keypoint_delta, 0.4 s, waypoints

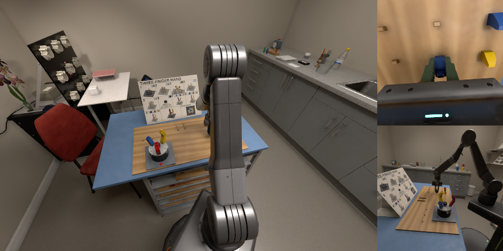R 139 642 619, 0 100 -1, 27 -1 -96, 20. Base. Head 31 43. Camera 675, 0 68 73, 100 0 0

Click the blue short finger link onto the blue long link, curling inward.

R452441481500500481500501523 B500500500
